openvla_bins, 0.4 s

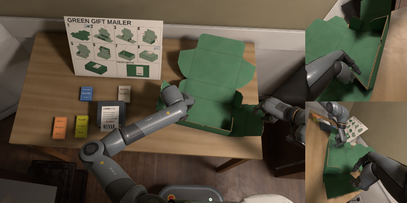R 431 54 1091, -13 29 95, -64 -75 14, 8, tips 17 28 123, 25 63 123, 6 44 74, -13 40 66. L 136 43 1230, -14 52 84, -78 47 -42, 0, tips 8 -48 119, 23 -46 122, 6 -45 64, -14 -42 56. Base. Camera 1213, -2 -35 -94

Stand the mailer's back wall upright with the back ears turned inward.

72 136 146 139 181 131 43 128 128 128 128 130 128 128 128 127 128 127 128 128 128 128 128 128 128 0 128 128 128 128 128 128 128 128 128 128 128 128 128 128 128
